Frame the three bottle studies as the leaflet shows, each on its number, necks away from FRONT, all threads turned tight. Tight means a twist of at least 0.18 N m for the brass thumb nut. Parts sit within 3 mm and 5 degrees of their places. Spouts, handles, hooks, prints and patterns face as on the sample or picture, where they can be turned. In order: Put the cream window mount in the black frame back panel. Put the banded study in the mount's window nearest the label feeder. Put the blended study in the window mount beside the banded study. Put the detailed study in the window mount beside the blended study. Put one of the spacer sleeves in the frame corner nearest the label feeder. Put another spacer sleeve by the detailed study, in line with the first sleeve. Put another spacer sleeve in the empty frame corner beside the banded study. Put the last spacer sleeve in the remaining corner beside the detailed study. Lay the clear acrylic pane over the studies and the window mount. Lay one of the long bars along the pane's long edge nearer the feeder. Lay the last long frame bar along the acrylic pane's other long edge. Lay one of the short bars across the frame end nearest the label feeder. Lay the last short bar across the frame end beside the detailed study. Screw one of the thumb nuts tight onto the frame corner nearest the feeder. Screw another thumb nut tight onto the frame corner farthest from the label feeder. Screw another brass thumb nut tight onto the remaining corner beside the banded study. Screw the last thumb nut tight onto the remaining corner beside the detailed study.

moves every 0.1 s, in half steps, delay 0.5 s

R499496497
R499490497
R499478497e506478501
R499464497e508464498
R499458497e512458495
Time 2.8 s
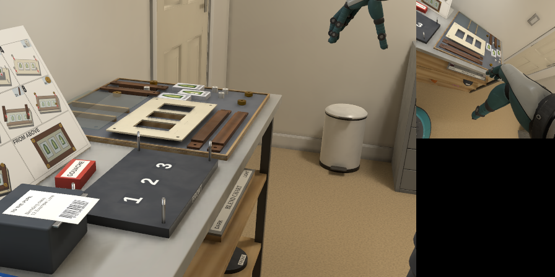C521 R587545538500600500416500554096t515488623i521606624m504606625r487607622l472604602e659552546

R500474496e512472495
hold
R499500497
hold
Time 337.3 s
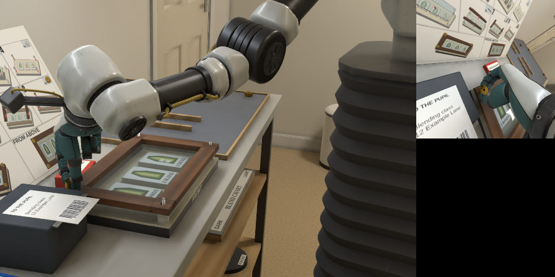C521 R447590440500600500458500591017t514530624i523562625m506561624r490543556l478542551e521539468

R503496499501498498500t504512497i499493498m500495498
R504494498501492498500t501502500i500499500m500499500
R504494498501466498500t500498500i500502500m500502500
R504496498501438498500t500496500i500504500m500504500
R503496499501412498500t500495500i500505500m500506500r500499501l500499501
R504496500501394498500t501496500i500505500m500506500r500499502
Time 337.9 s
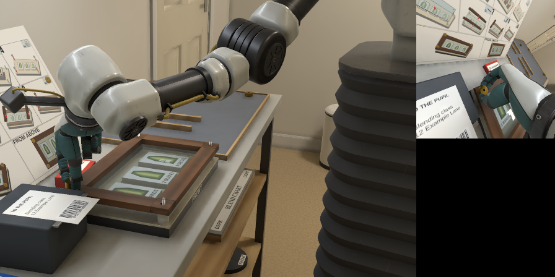C521 R447590440499600500458500591017t514530624i523562625m506561624r490543556l478542551e521539468

R506496501500382500500t501498500m500505501r500498506l500499504
R505496503498378499500m500502501r500499504
R503494502498378499500r500497504l501499506
R502494501500378500500r500498503
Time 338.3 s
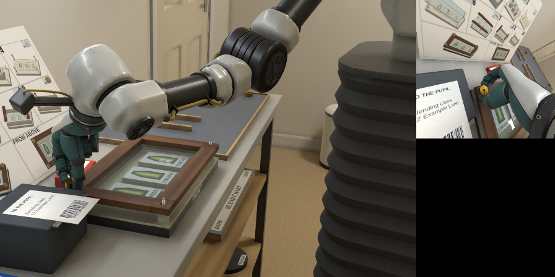C521 R447590440500600500435500576024t514526624i523565625m506565624r490543556l478542551e524549477

R503496499499378502500r500499503l501499504
R503496499498380499500r500500502
R503494499498388499500r500500502
R500494500498396499500r500501501
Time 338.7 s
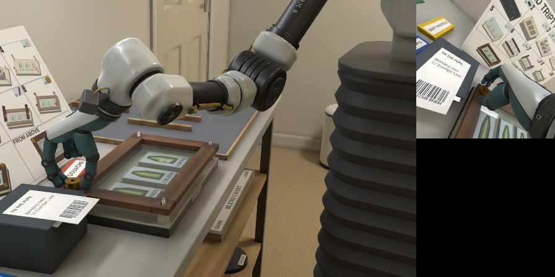C521 R447590440501600501400501497031t515524624i523570625m506570625r490540561l478540555e524559499

R500496500498404499500r500501501
R500496500499406497500r500501501
R501496498499408497500
R504496498499410497500m501504500
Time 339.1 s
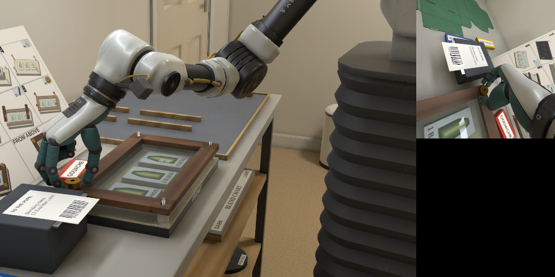C521 R447590440499600501427500432031t515523624i523570625m506570625r490539564l479539559e514554518

R502496497499414497500m501505501
R505496496501416498500m501506501
R508496495500434500500m501507501
R509496496500464500500m501507501
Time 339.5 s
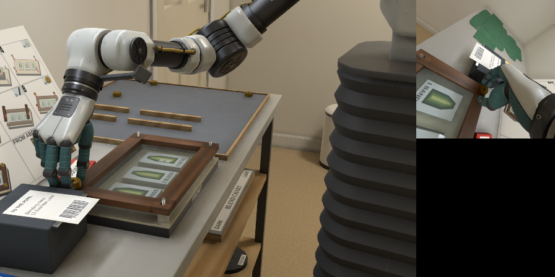C521 R447590441499600501491501400029t515523624i523570625m506566625r490540566l479539559e506545518

R508496498501488498500m501507502
Rm500507502
hold
Rt500505500i501495500m500498501
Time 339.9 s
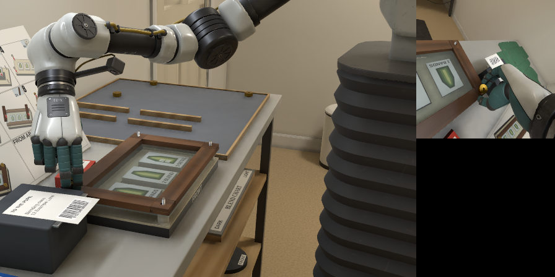C521 R446589440499600500539500408030t515523624i523570625m506567624r490540566l479539559e502538501

Rm500496500
R505498499501502498500i500495500m500495500
R503498502500504500500t501500500i499500500m499499499
R503498502500504500500t501511498i499496499m499495498r500500499l500500499
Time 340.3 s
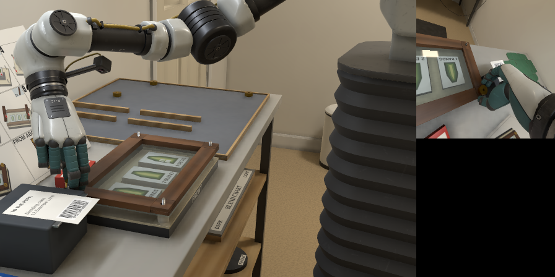C521 R447589440499600499548500412031t515523624i523570625m507570625r490540566l479539559e501536499

R505496503502510501500t503525491i499489496m499489495r500500497l500500498
R503496502500518500500t505538483i498482493m499483492l501500497
R504496500500544500500t506539480i497481492m499484492r500500497
R504494500500572500500t507539481i497480492m500483493r500500497l501501497
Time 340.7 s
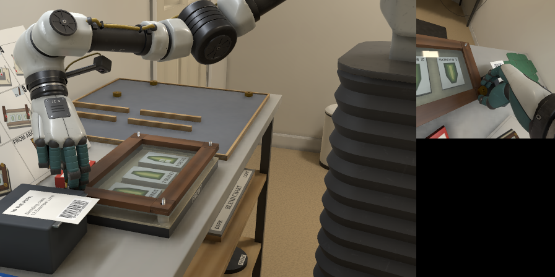C521 R447589439500600499547500412024t515526624i524565625m507565625r490540566l479539559e501536499

R507494500500588500500t507537482m500485493
R505494499500590500500t506534484i497481493m500486494r499500497l500500498
R505496499500592500500t507529488i497486495m499488495r499500497l500500498
R505496499499594502500t507521493i498490497m500492497l500500498
